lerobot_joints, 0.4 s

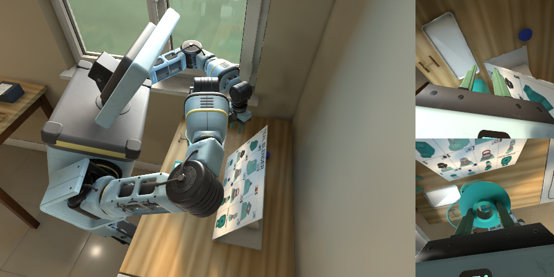R joints 141 20 -89 107 -61 93 -78, 370 -32 363, 0 0 -100, -25 -97 0, 49. L joints 120 38 -102 96 96 -83 -83, 522 197 179, 1 0 -100, 65 -76 0, 36. Torso joints 448. Base. Camera 337 -618 1005, 4 68 -74, 100 -5 1
{"right_j1.pos": 140.8, "right_j2.pos": 19.9, "right_j3.pos": -88.8, "right_j4.pos": 106.8, "right_j5.pos": -60.5, "right_j6.pos": 92.6, "right_j7.pos": -77.6, "right_grip.pos": 45, "left_j1.pos": 120.3, "left_j2.pos": 38.2, "left_j3.pos": -101.6, "left_j4.pos": 95.9, "left_j5.pos": 95.7, "left_j6.pos": -83.1, "left_j7.pos": -82.9, "left_grip.pos": 33, "t1.pos": 448.2, "forward.pos": 0.0, "left.pos": 0.0, "turn_left.pos": 0.0}

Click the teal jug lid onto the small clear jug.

{"right_j1.pos": 140.3, "right_j2.pos": 8.3, "right_j3.pos": -89.2, "right_j4.pos": 97.8, "right_j5.pos": -61.2, "right_j6.pos": 90.9, "right_j7.pos": -76.0, "right_grip.pos": 32, "left_j1.pos": 120.3, "left_j2.pos": 38.1, "left_j3.pos": -101.6, "left_j4.pos": 95.9, "left_j5.pos": 95.7, "left_j6.pos": -83.1, "left_j7.pos": -82.8, "left_grip.pos": 33, "t1.pos": 448.5, "forward.pos": 0.1, "left.pos": 0.0, "turn_left.pos": 0.0}
